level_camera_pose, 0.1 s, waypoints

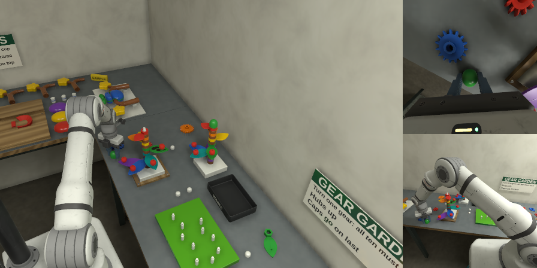R -379 1020 1097, 0 100 1, 92 0 -40, 35. Base. Camera 1037, 3 62 78, 100 -4 0
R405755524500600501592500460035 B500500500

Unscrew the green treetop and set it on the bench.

R405755524500600500591500459054
